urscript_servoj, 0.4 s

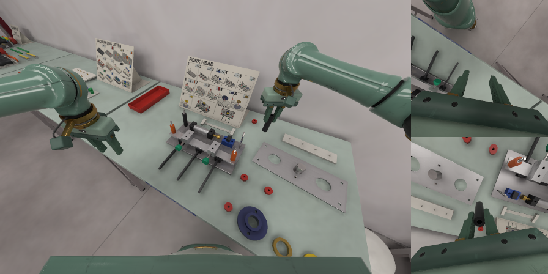R joints 92 41 -84 85 125 -115 81, 538 -250 200, 0 0 -100, 0 100 0, 21. L joints 107 67 -101 123 127 -106 80, 388 300 204, -1 1 -100, 15 99 0, 46. Torso joints 371. Base. Head 0 49. Camera 133 0 555, 66 0 -75, 0 -100 0
servoj([1.6112, 0.7191, -1.4596, 1.4765, 2.1899, -2.0094, 1.4155]) # right
rq_move(207) # right
servoj([1.8708, 1.1711, -1.7686, 2.1398, 2.2230, -1.8537, 1.3967]) # left
rq_move(147) # left
set_torso([0.371])
set_base([0.000, 0.000, 0.0000])
set_head([0.0026, 0.8513])

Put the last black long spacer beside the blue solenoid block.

servoj([1.6479, 0.5256, -1.4917, 1.3954, 2.2043, -1.9961, 1.5224]) # right
rq_move(255) # right
servoj([1.8715, 1.1699, -1.7684, 2.1408, 2.2236, -1.8536, 1.3988]) # left
